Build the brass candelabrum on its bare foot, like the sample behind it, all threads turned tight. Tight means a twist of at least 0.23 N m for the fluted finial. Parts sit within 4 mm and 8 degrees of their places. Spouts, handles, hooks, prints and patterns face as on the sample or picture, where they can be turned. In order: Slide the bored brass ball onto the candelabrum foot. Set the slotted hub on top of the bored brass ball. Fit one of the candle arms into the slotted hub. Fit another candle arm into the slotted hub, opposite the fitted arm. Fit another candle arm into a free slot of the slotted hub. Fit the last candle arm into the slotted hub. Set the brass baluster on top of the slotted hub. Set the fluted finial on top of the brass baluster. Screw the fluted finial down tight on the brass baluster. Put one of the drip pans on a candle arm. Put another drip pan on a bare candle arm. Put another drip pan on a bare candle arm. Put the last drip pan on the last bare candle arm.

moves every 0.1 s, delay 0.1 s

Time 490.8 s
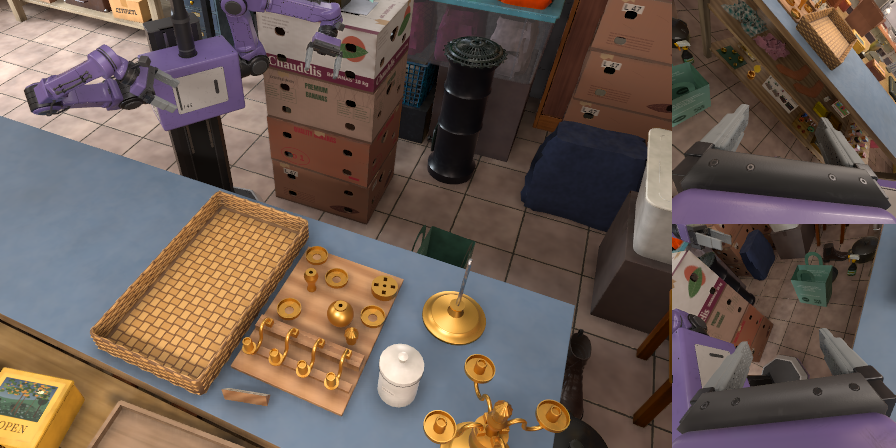C546 R381722595572566523509524403094e272730602 L491735654486558419408463489094e417687693

hold
R500498500 L500498500
R500494500e500494500 L500494500e500494500
R500488500e500488500 L500488500e500488500
R500481500e500481500 L500481500e500480499
R500475500e500475500 L500475501e500475500
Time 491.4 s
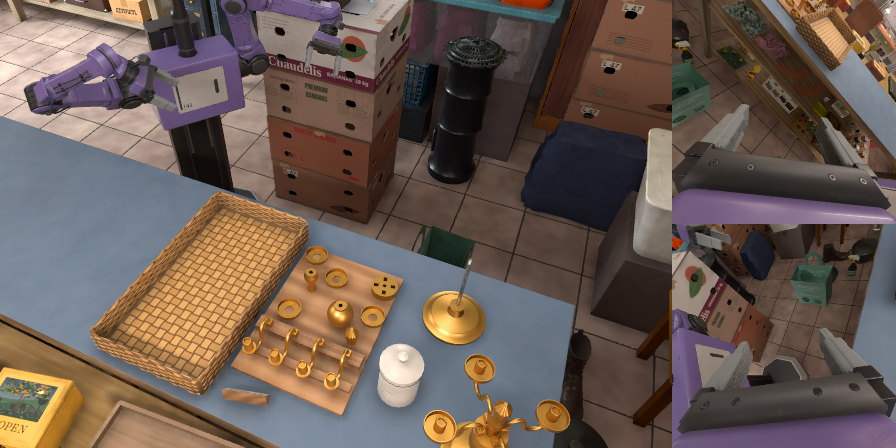C546 R381721595572566523509524403094e272728602 L491733654486558419407464489094e416685693

R500468500e501470500 L500468500e499472502
R500465500e502468500 L500465500e499471503
R500466501e502469500 L500466500e499471503
R500470501e500471500 L500471500e500471501
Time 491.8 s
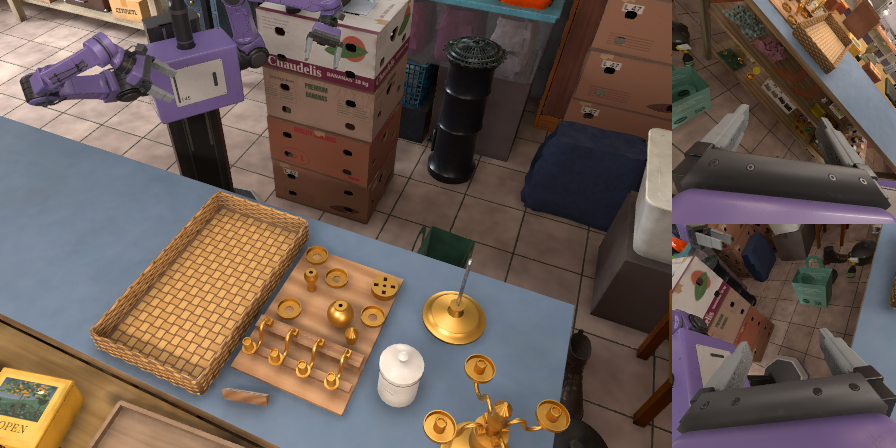C546 R381712595572566523509524403094e273720602 L491724654486558419407464489094e416677693

R500472500e499472500 L500472500e500471500
R500472500e499472500 L500472500e500471500
R500471500e500471500 L500471500e500471500
R500472500e500472500 L500471500e500471500
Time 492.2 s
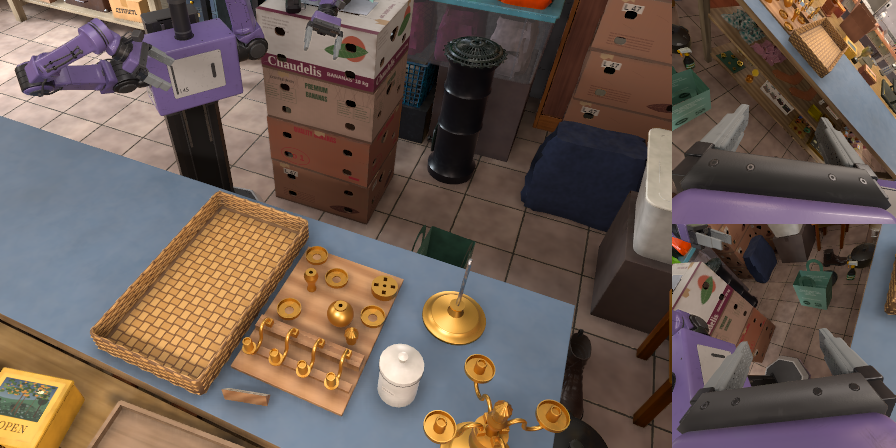C546 R381703595572566523509524403094e273711602 L491715654486558419407464489094e416668694

R500471500e500471500 L500471501e500471500
R500471500e500471500 L500471501e500471500
R500470500e500471500 L500471500e500471500
R500471500e500471500 L500471500e500471500
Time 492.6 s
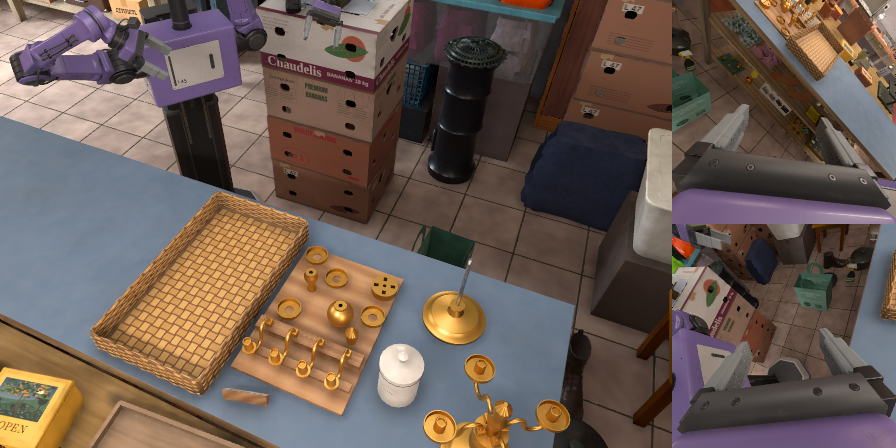C546 R381694595572566523509524403094e273702602 L491706654486558419407464489094e416659694

R500471500e500471500 L500471500e500471500
R500472500e500471500 L500471500e500471500
R500472500e500471500 L500472500e500471500
R500472500e500472500 L500472500e500471499
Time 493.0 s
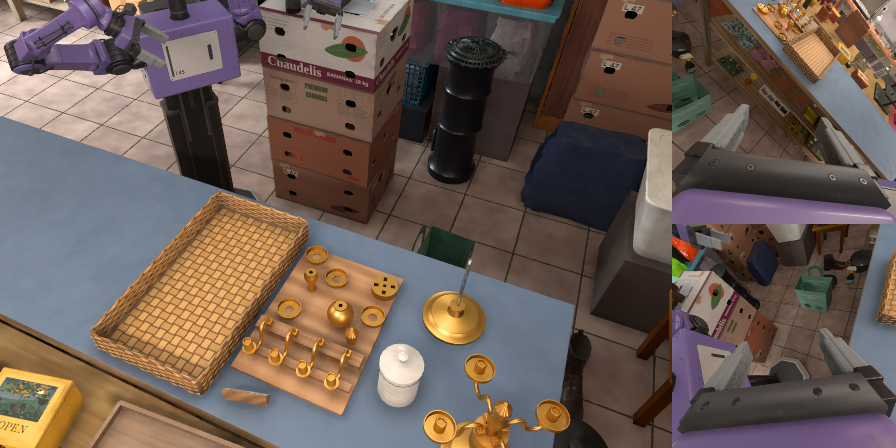C546 R381685595572566523509524403094e273693602 L491697654486558419407464489094e416650694

R500472500e500472500 L500472500e500471499
R500473500e499472500 L500474500e501471498
R500478500e498475500 L500478500e501472497
R500484500e498481500 L500484500e501479497
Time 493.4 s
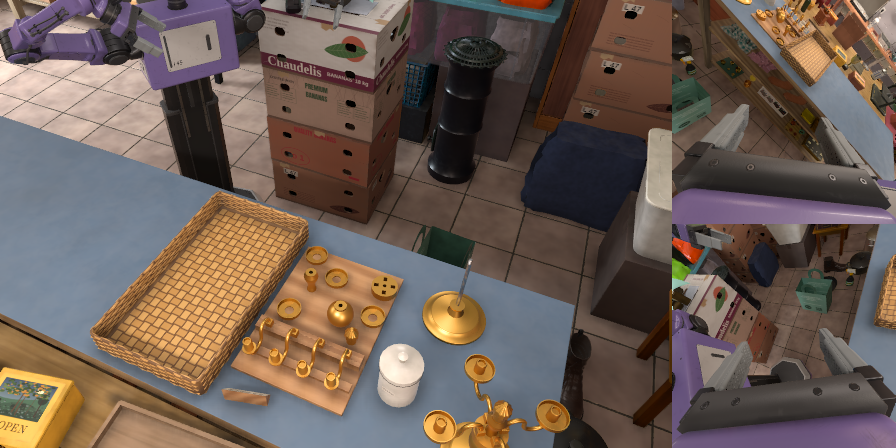C546 R381676595572566523509524403094e273684602 L491688654486558419407464489094e416641694

hold
hold
hold
hold
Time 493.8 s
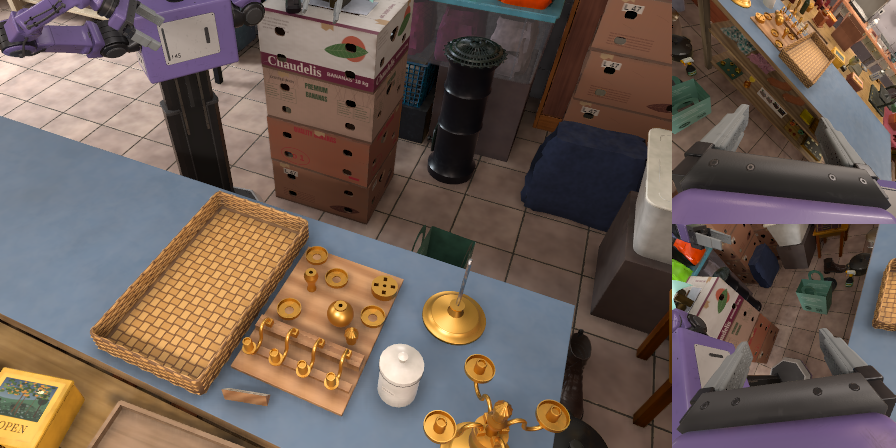C546 R381672595572566523509524403094e272679602 L491684654486558419408463489094e417636693

B501500501
B504500506
B509500514
B516500524
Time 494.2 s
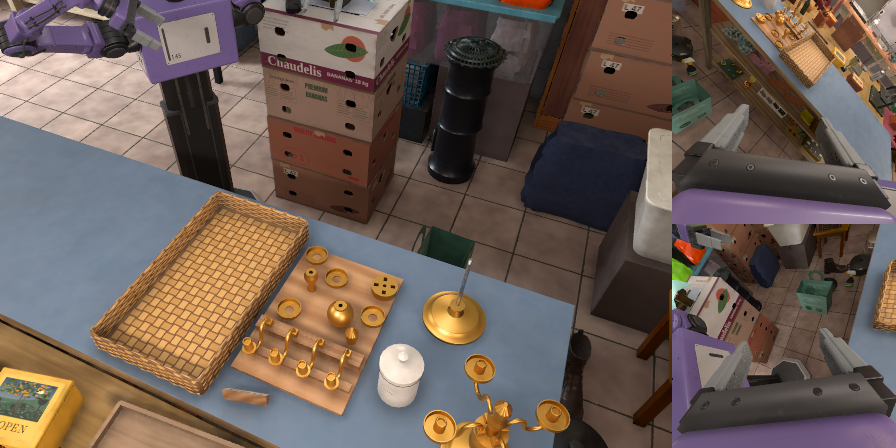C546 R382672595572565524510524403094e273679601 L492684655487558419408464489094e417636693

L503501499 B522501534
R504501498 B529501543
B534502550
B539502556
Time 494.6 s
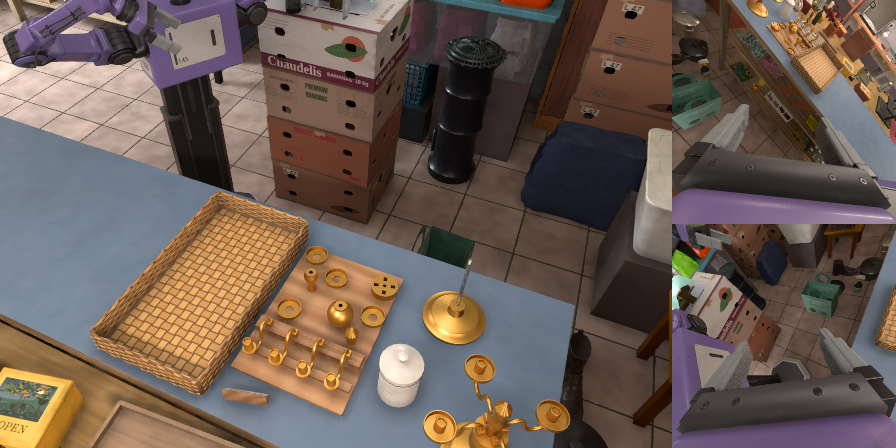C546 R398672589569565531520524405094e287679587 L501684660495558418409464479094e422636691

R502500500 B543503564
L501500501 B548503570
B551504576
L502501501 B554504579
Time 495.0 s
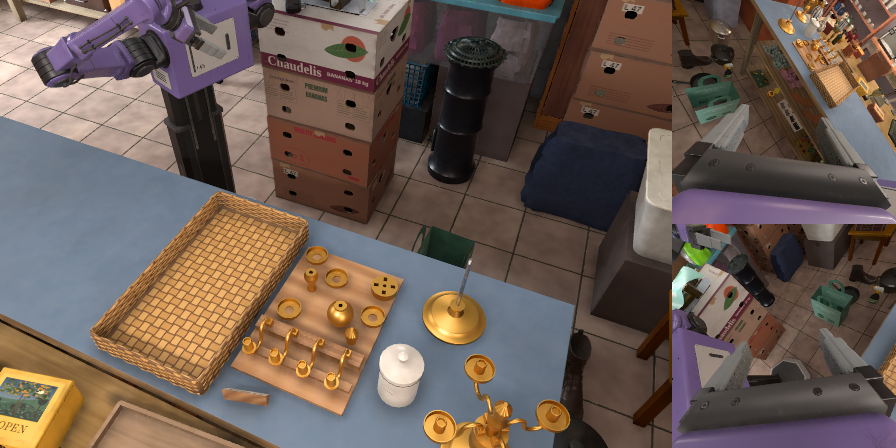C546 R433672583561565545540524411094e328679555 L519684674513558419416464460094e436636687

B556504583
B558505584
B559505588
B560505587
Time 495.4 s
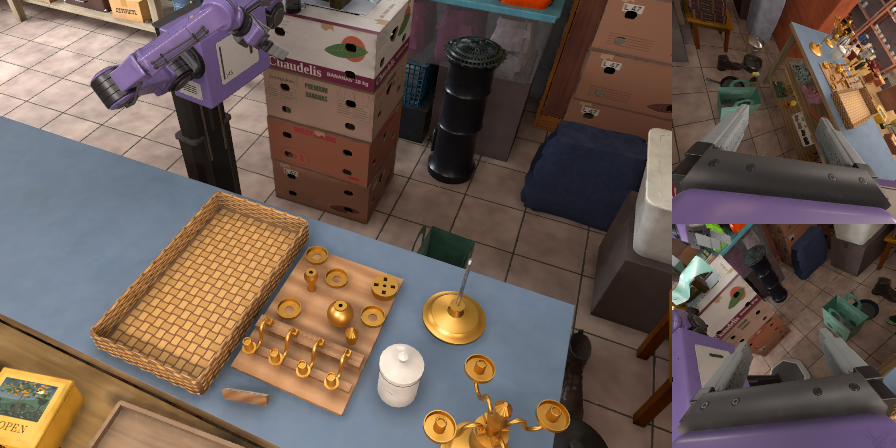C546 R469672584550565557558524422094e365679537 L533684691530558424426464443094e447636686

B559505585
R501500502 B557505585
B555505582
B553504577
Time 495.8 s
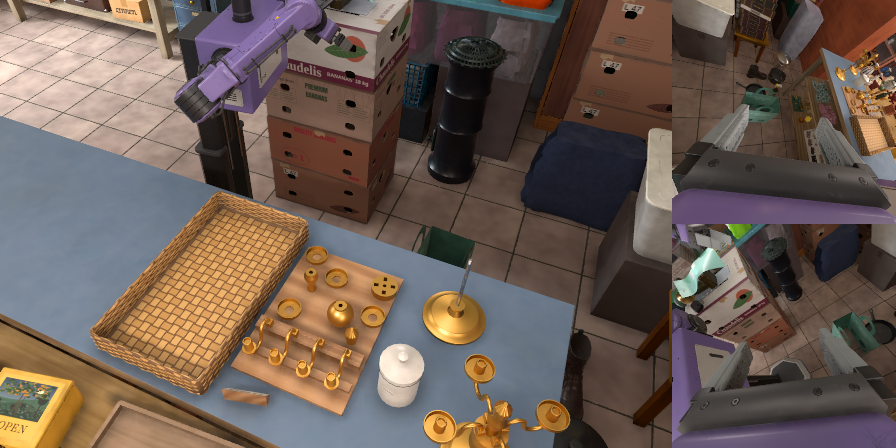C546 R513672597532565568577524441094e433679523 L545684718549558435444464425094e466636690

R498499502 B550504572
B546503567
B542503561
R498499500 B537503553
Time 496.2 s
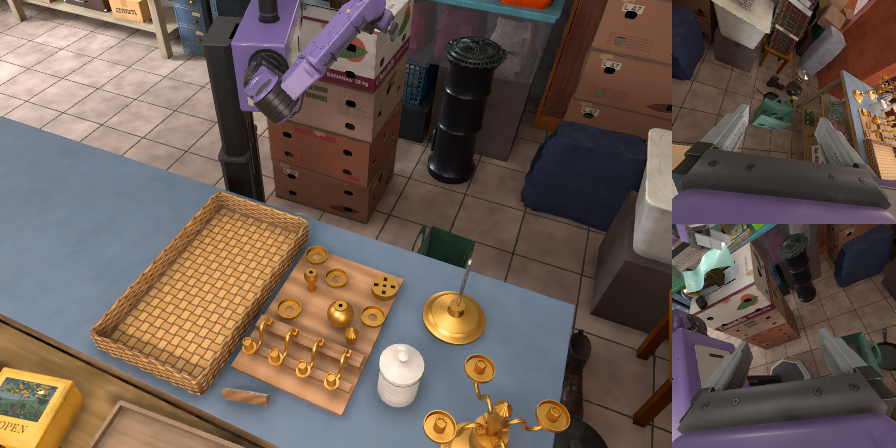C546 R539672611520566573586524455094e468679524 L550684736560558444458463417094e475636694

B532502547
L498499500 B526502537
R497499499 B520501528
L499499498 B514501520
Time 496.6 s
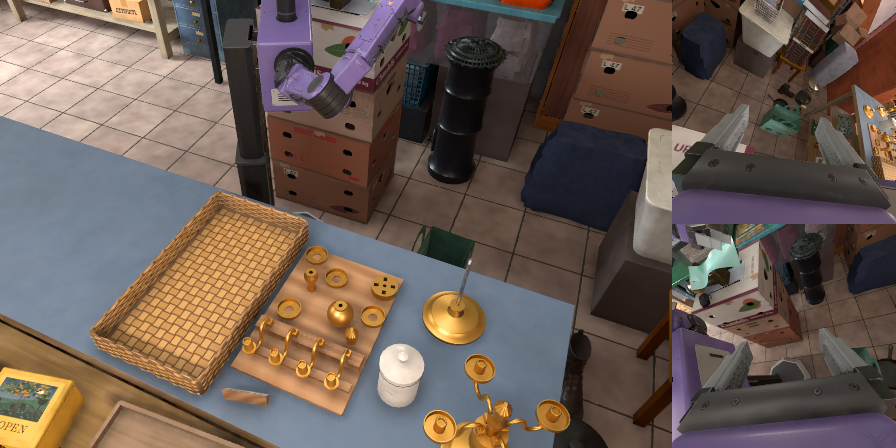C546 R556672625510566575591524466094e499679529 L551684750567558453469463412094e482636699

B507501511
L499499498 B503501503
B502501493
R498499499 B505501483
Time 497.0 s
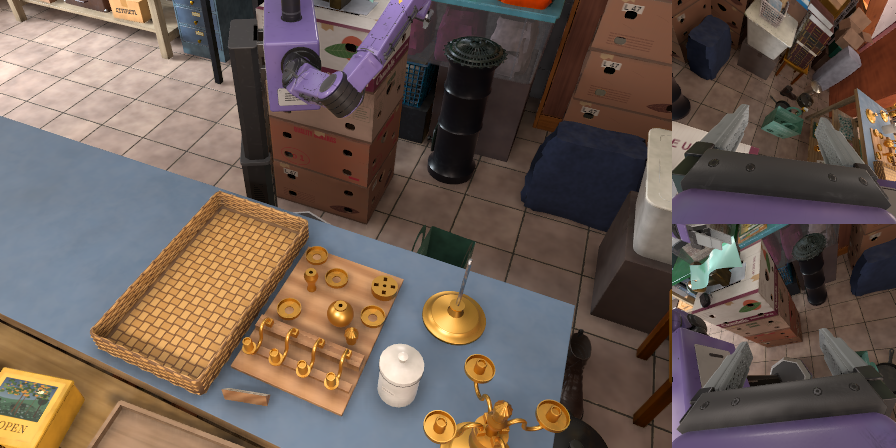C546 R559672627509566575592524468094e507679531 L551684751568558454471463412094e485636700

B508501471
L503501499 B511501461
R503501498 B513500450
L502500498 B515500440
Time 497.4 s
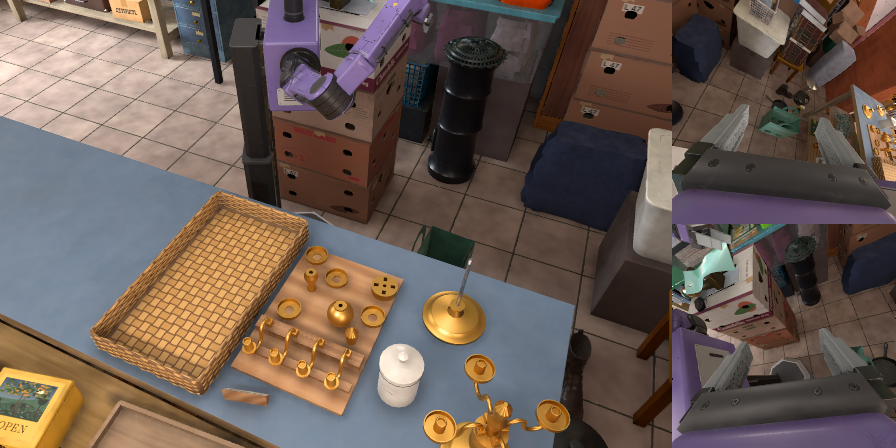C546 R560672619515566574589524461094e502679528 L562684744564558449464463414094e490636698

L500499498 B517500431
B519499424
R499500499 B521499417
L501500499 B523499411
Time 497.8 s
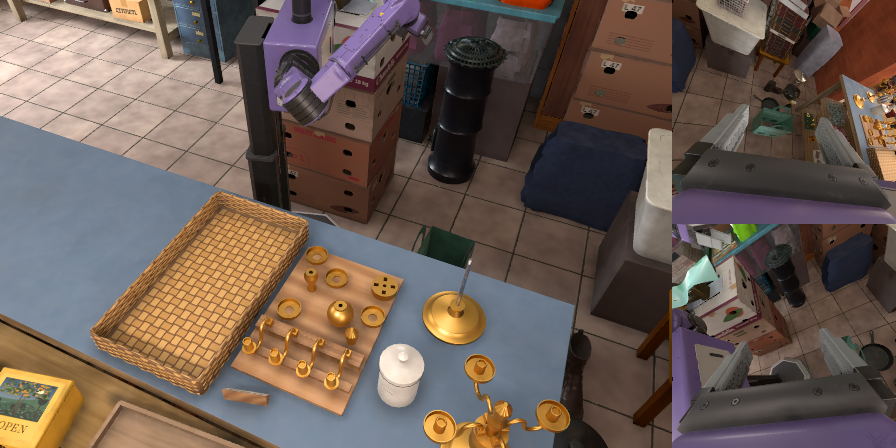C546 R559672601528566570581524446094e487679522 L584684723554558438449464422094e504636691

B524498408
L501500498 B524498404
B524498404
R498499499 B524498406
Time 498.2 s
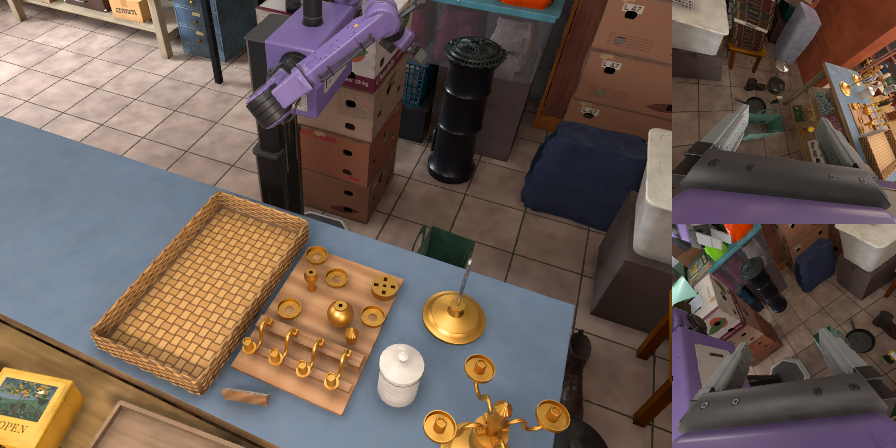C546 R553672577544566561565524428094e464679518 L607684690537558427432463436094e521636679

B524498408
B523498411
L500500501 B521498416
B520498423
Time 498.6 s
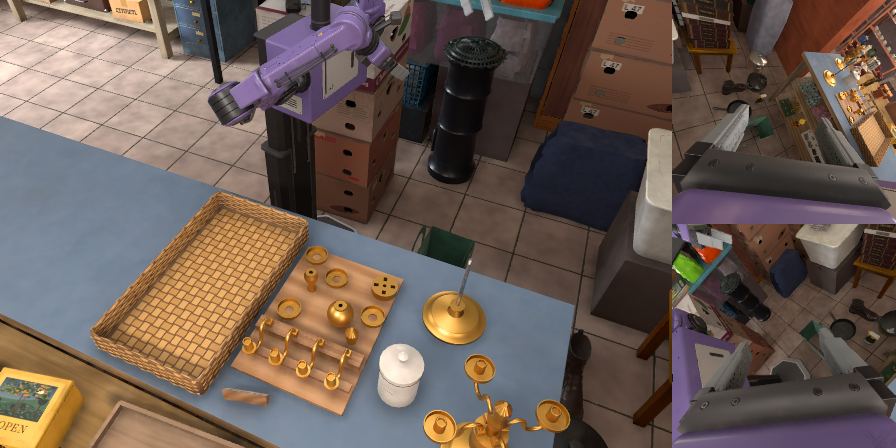C546 R542672556557566549546524415094e441679520 L621684653519558421419463454094e535636662

B518498431
B516499440
B514499448
R501500502 L500500502 B511499459
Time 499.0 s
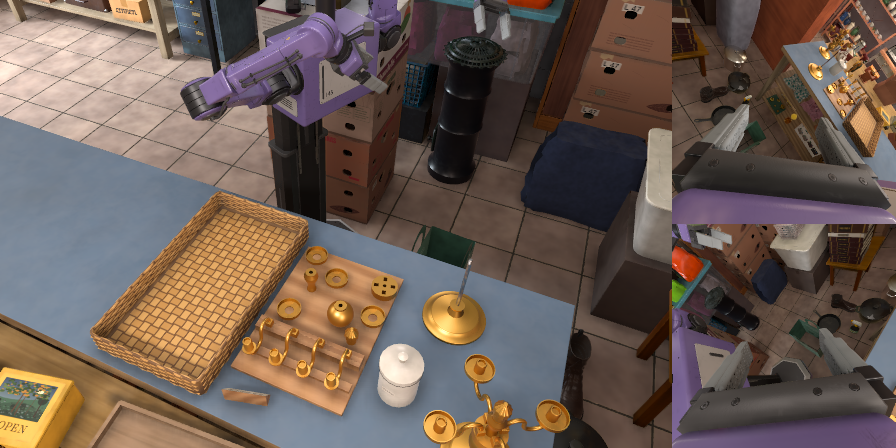C546 R529672542565565538530524408094e423679526 L625684623504558418412464470094e543636647

B508499469
L500500502 B505499481
B503499492
R501499502 L500500504
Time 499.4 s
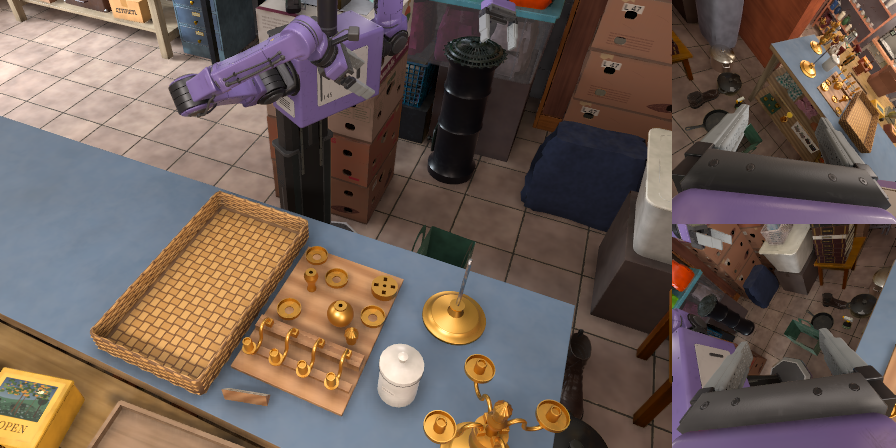C546 R523672537568565533522524405094e415679530 L625684610497558418410464477094e545636639

B501499500
L501500502 B501499497
B502499495
B502499492
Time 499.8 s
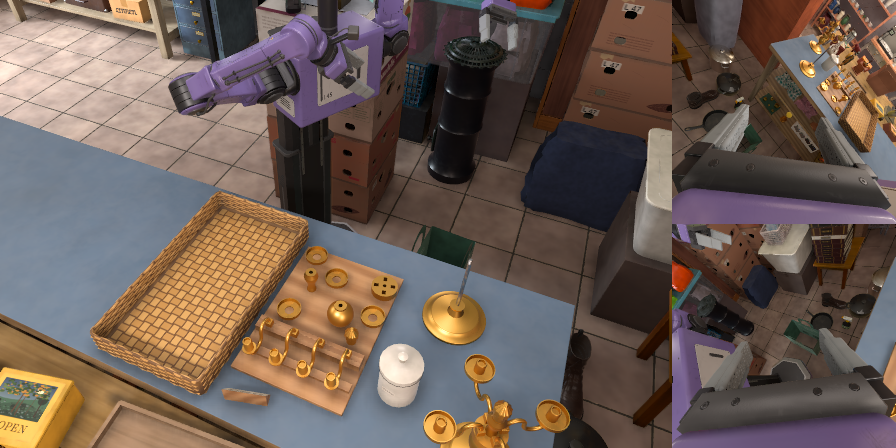C546 R523672537568566532522524405094e415679530 L625684610497558418410463478094e546636639

B503499491
B503499489
B503499488
B503499486
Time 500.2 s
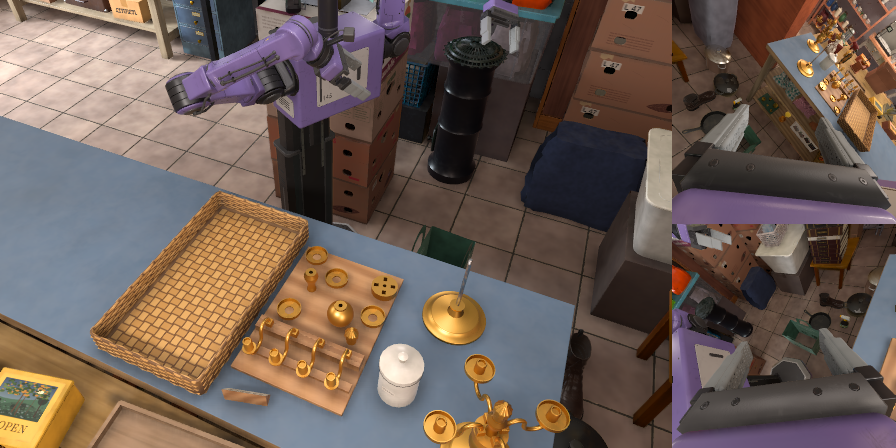C546 R521672535569566530519524405094e413679531 L625684605495558418409464480094e546636636

B504499485
B505499484
B505499484
B505499483
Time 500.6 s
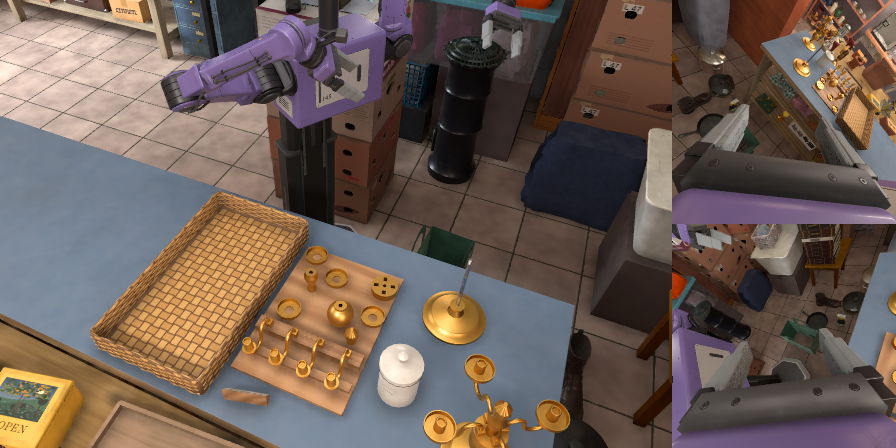C546 R518672532570566527515524404094e409679533 L624684598491558419408464484094e547636633

B505499482
B505499482
B505499482
B505499482
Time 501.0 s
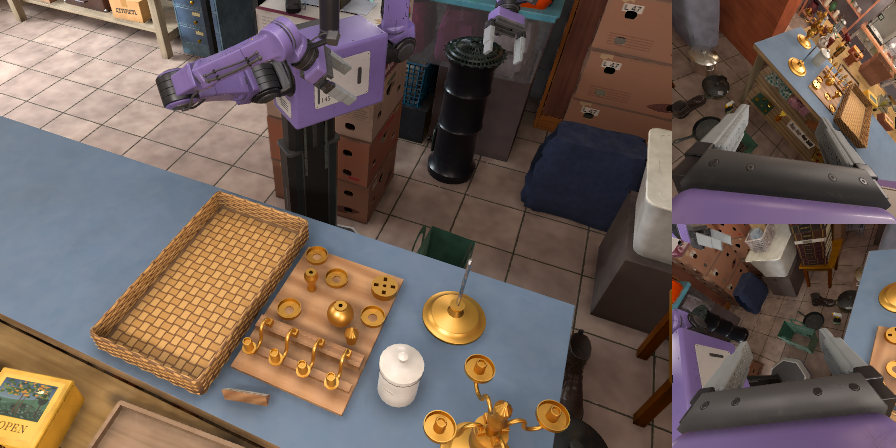C546 R513672529572566524510524403094e405679535 L623684589487558419408464489094e548636628

B505499481
B505499482
B504499482
B504499483
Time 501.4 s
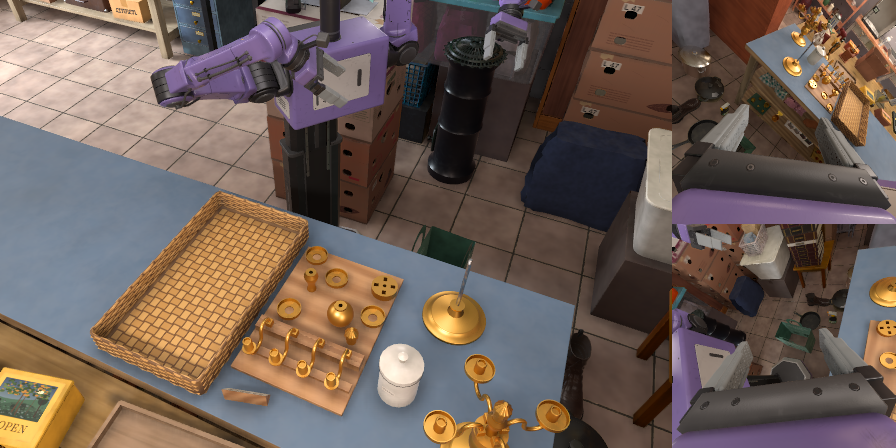C546 R509672527573566520505524403094e401679538 L622684580483558420407464494094e549636623

B504499484
B504499485
B504499487
L500500500 B504499487
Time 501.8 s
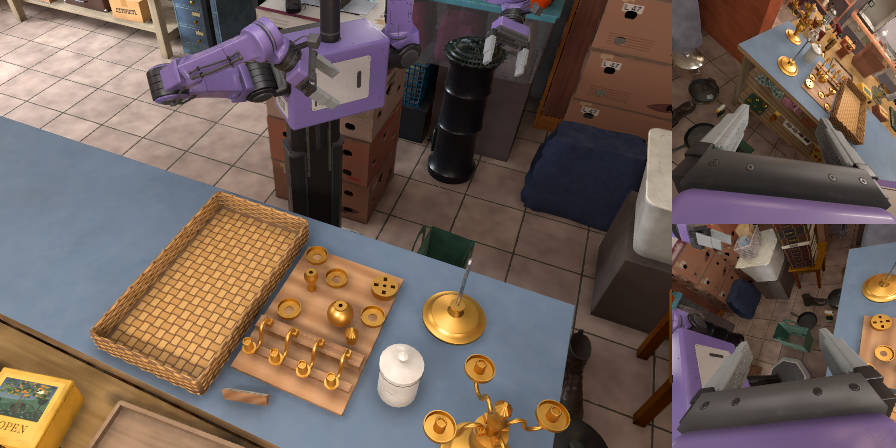C546 R505672525574566516501524403094e398679541 L620684573479558421407464498094e549636619

B503499489
B502499490
B502499492
B502499492
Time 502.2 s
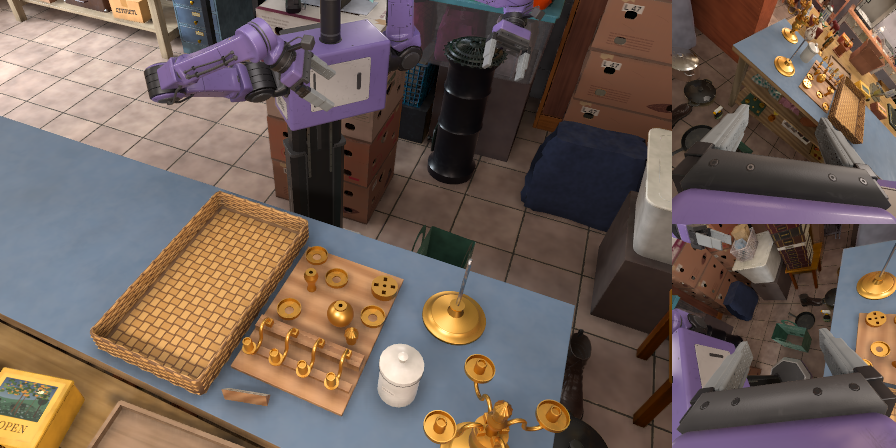C546 R502672523574566514498524403094e395679543 L619684568477558422407463501094e549636617

B501499495
hold
hold
R500500501 B500499499
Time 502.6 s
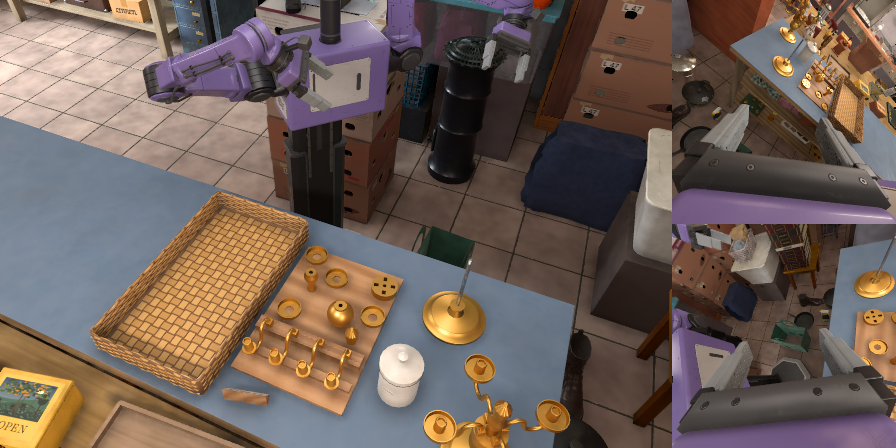C546 R501672523574566513497524403094e394679544 L618684566476558422407464502094e549636615

B501499498
B501499498
B501499498
B500499498
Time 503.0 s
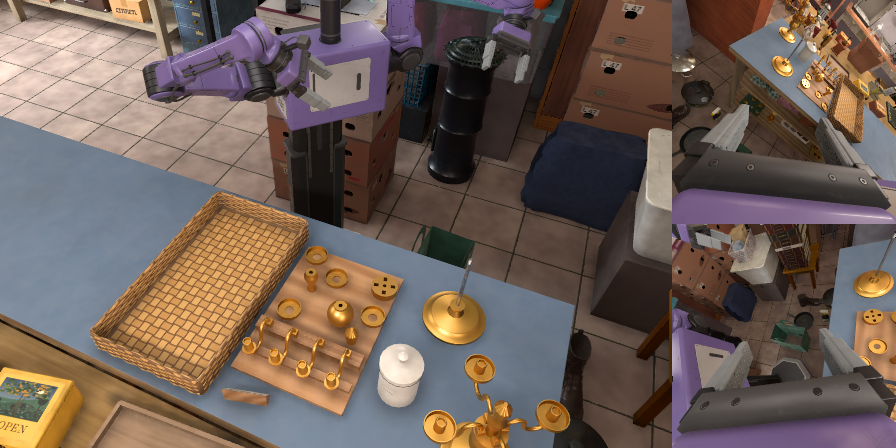C546 R501672523574566513496524403094e394679544 L618684566476558422407464502094e549636615

B501499496
B501499495
B501499495
B501499496
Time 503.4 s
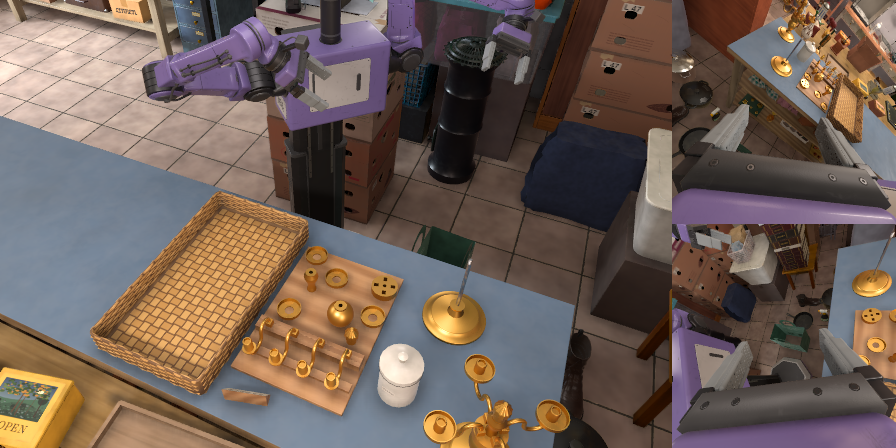C546 R500672522575566512495524403094e393679545 L617684564475558422407464503094e549636614

B502499494
B502499493
B502499494
B502499494
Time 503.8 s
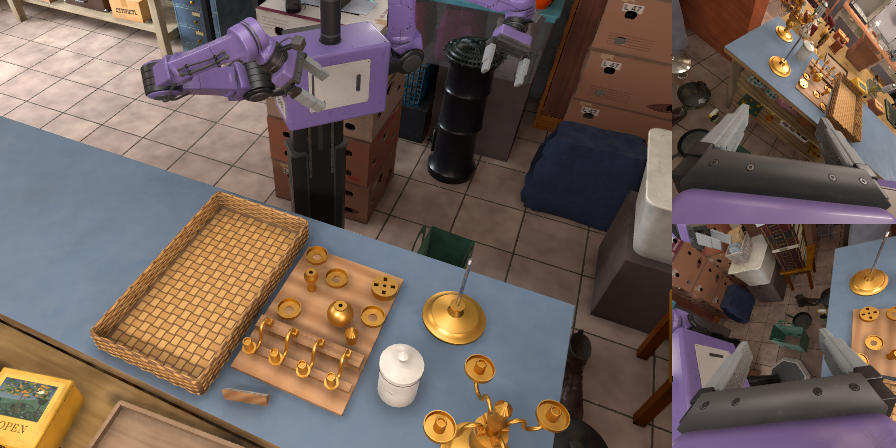C546 R498672521575566511493524403094e392679546 L616684561473558423407464505094e549636612

B502499493
B502499492
B502499492
B502499492
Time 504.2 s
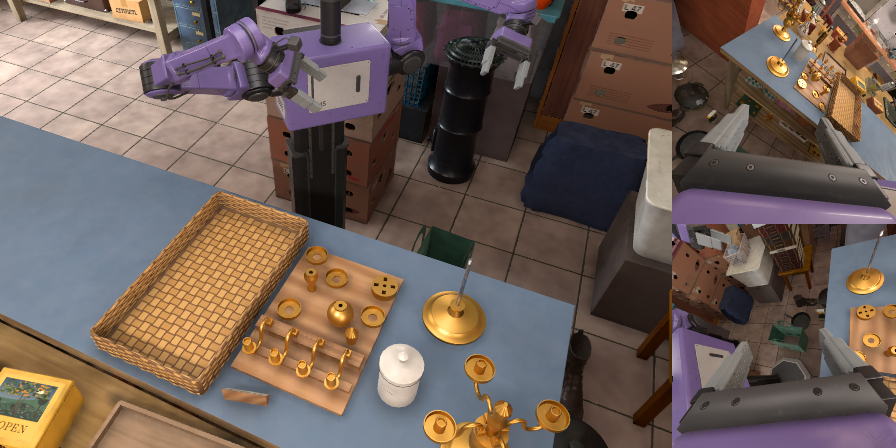C546 R496672521575566509491524403094e391679548 L615684558472558423407464507094e549636611

B502499492
B502499491
B502499490
B502499491
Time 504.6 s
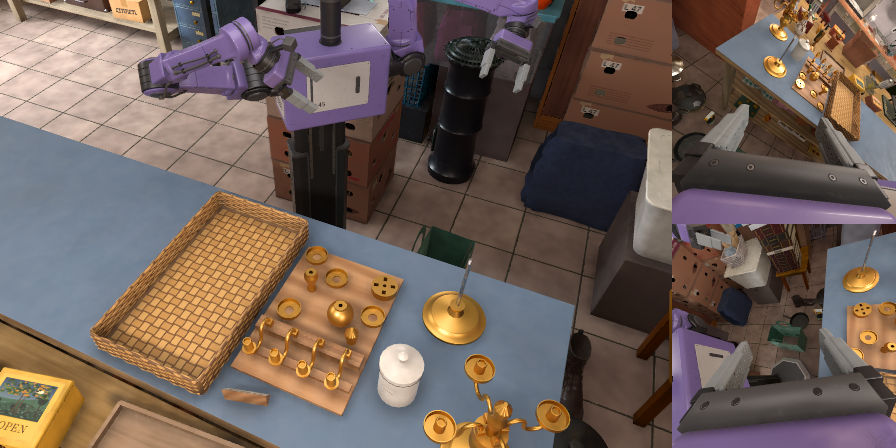C546 R494672520575566507489524403094e389679549 L614684554470558424407464509094e549636608

B503499490
B503499491
B502499491
B502499492
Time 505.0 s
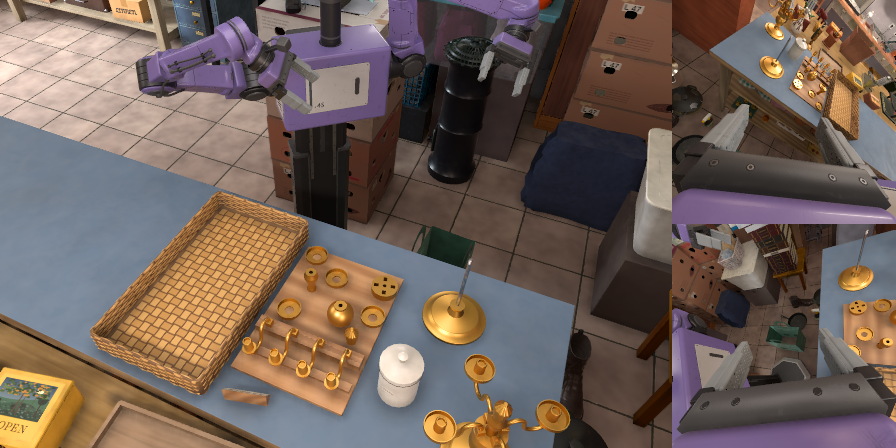C546 R491672519575566505486524404094e387679551 L612684550468558425408464512094e549636606

B502499490
B502499490
B502499491
B502499491
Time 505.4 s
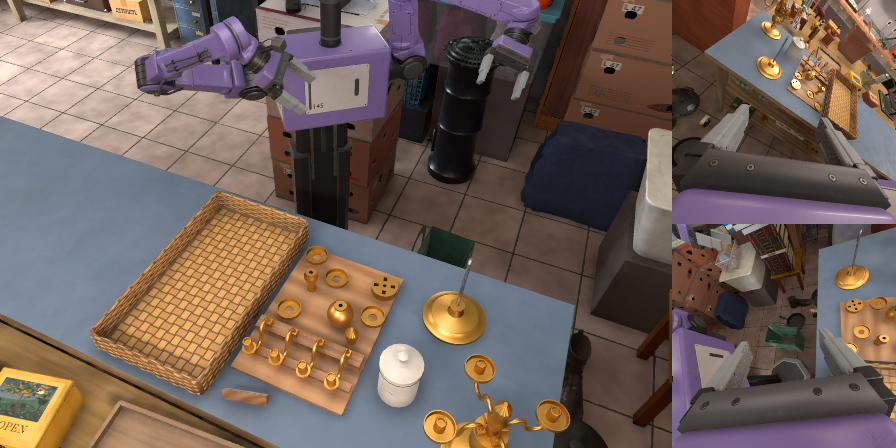C546 R489672518575566503484524404094e386679553 L610684546466558426408464514094e549636603

B502499492
B501499492
B501499491
B501499492
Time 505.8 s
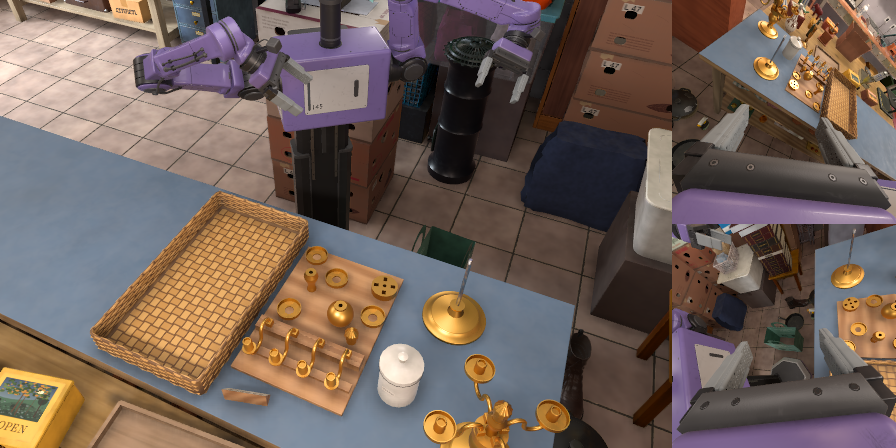C546 R487672517576566502482524405094e384679555 L609684542464558427408464516094e548636601

B502499492
B502499493
B501499494
B501499495
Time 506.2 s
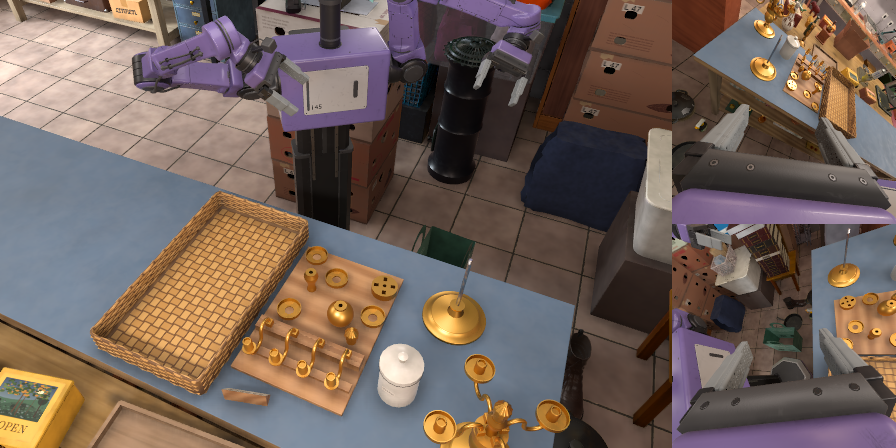C546 R484672517576566500479524405094e383679557 L607684539462558427409464518094e548636599

B501499494
B501499494
B500499496
B500499496
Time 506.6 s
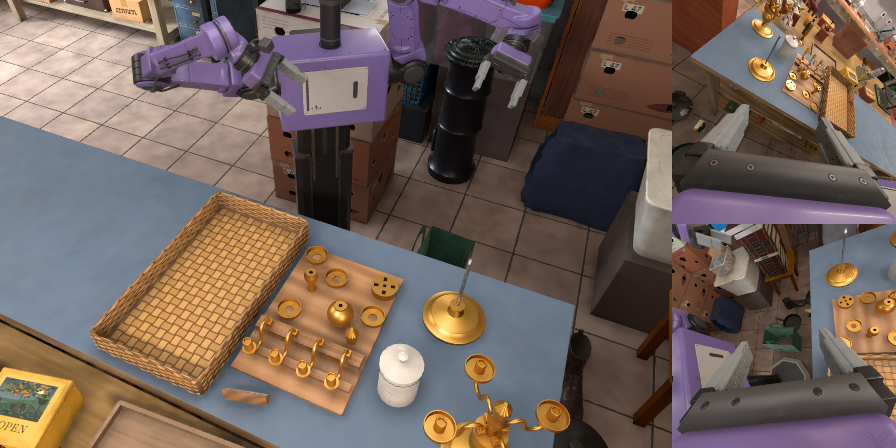C546 R483672516576566499478524405094e382679558 L606684537461558428409464520094e548636598

hold
B500499497
hold
hold
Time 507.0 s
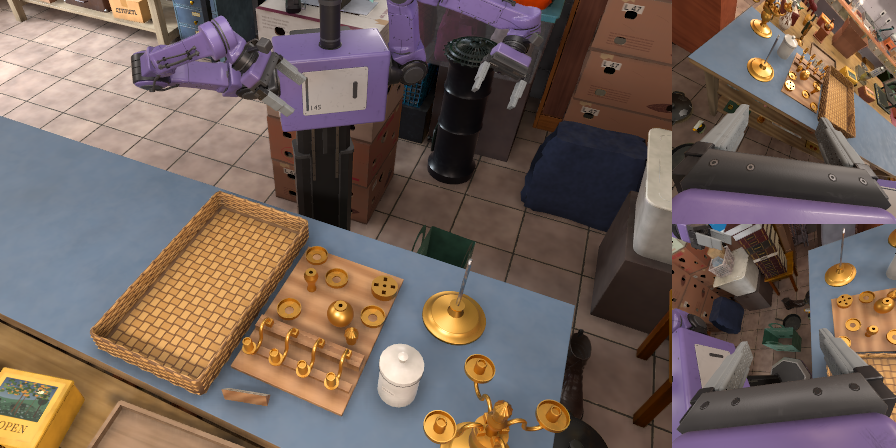C546 R482672516576566498477524406094e382679558 L606684536461558428409464520094e548636597

B500499499
B501499498
B501499496
B501499494
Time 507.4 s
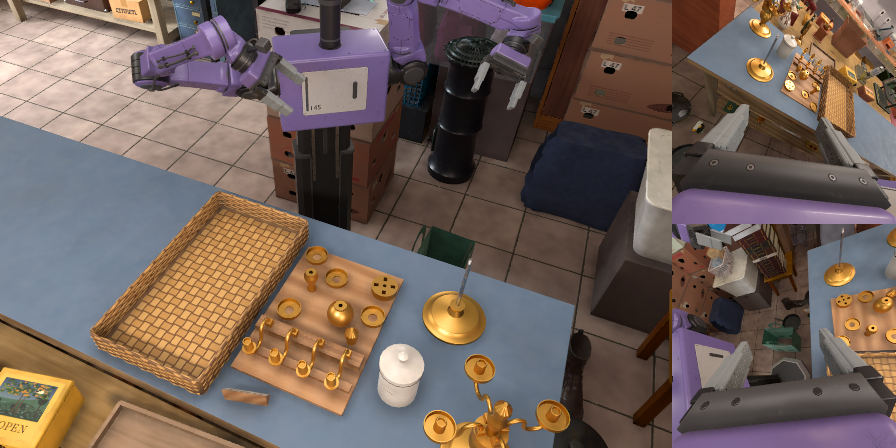C546 R482672516575566498477524406094e381679559 L605684535460558428409464521094e548636597

B502499491
B503499488
B504499487
B504499486
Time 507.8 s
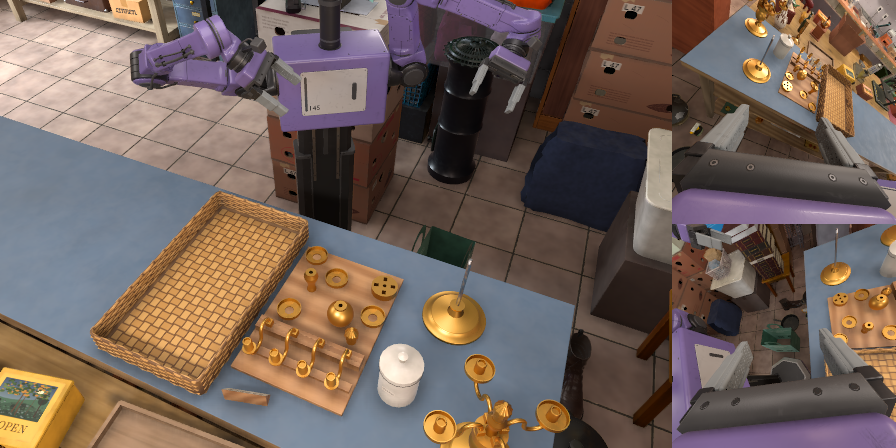C546 R479672516575566496474524406094e380679561 L603684531458558430410464523094e547636595

B504499484
B504499484
B504499483
B504499483
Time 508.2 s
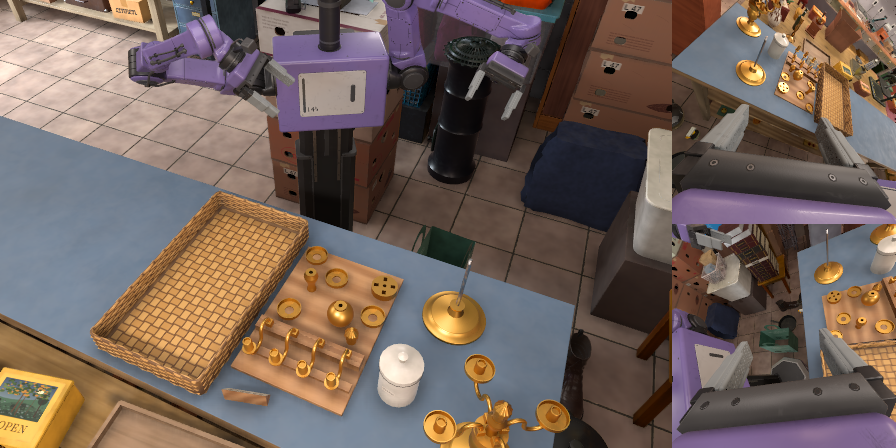C546 R474672515575566492470524408094e378679565 L599684524455558432411464528094e546636591

B504499483
B504499484
B504499486
B503499489
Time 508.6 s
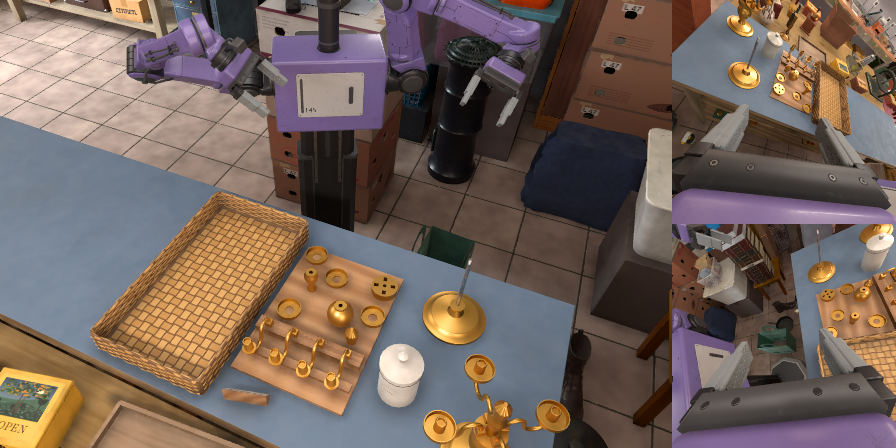C546 R469672514575566489465524409094e375679569 L594684518452558434412464532094e545636586

B502499491
B501499493
B500499494
B500499494
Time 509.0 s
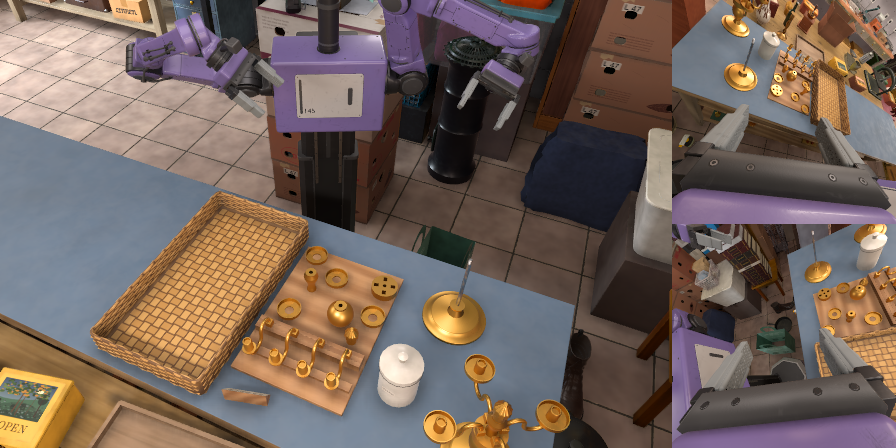C546 R467672514574566487463524410094e374679570 L592684515451558435413464534094e544636584

B503499486
B507499471
L498500498 B512499457
R497501498 B515499446
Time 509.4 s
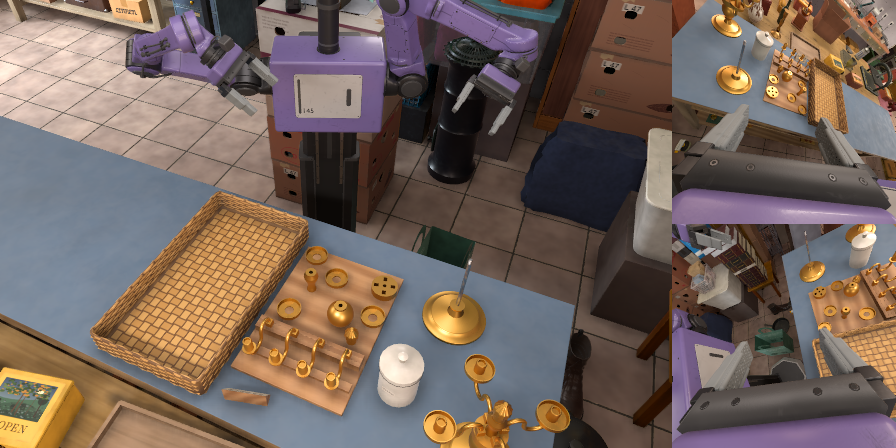C546 R462672515573566482458523412094e372679575 L586684508447557438415463539094e543636581

B518498438
L498500498 B519498433
R499500501 B520498431
B519498434
